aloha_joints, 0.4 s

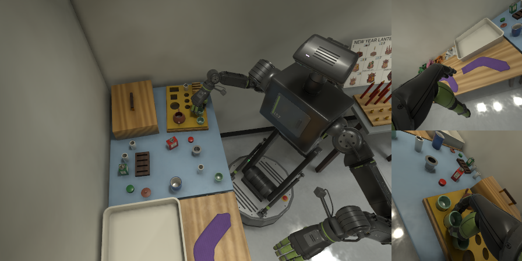R joints -36 13 54 126 59 -76 -34, 211 -445 66, 2 0 -100, 100 5 2, 37, tips 15 19 124, 24 71 125, 6 71 125, -10 43 56, -22 42 51. L joints 47 69 -16 117 78 -91 17, 434 338 344, -1 1 -100, -96 29 1, 96, tips 15 12 123, 21 -106 124, 4 -106 125, -13 -107 122, -28 -104 102. Torso joints 460. Base. Camera 773 257 1236, -33 -43 -84, -80 60 0
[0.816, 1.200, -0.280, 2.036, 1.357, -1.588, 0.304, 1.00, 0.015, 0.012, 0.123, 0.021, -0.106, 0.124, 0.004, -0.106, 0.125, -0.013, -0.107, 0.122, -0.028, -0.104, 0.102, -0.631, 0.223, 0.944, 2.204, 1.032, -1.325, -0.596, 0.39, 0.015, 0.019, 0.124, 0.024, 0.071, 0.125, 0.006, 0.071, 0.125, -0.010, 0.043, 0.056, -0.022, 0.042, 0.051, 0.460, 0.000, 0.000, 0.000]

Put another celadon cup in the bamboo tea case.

[0.816, 1.200, -0.279, 2.037, 1.357, -1.588, 0.304, 1.00, 0.015, 0.012, 0.123, 0.021, -0.106, 0.124, 0.004, -0.106, 0.125, -0.013, -0.107, 0.122, -0.028, -0.104, 0.102, -0.631, 0.212, 0.930, 2.184, 1.024, -1.303, -0.619, 0.23, 0.016, 0.035, 0.121, 0.023, 0.064, 0.124, 0.006, 0.065, 0.124, -0.010, 0.043, 0.056, -0.021, 0.041, 0.051, 0.460, 0.000, 0.000, 0.000]
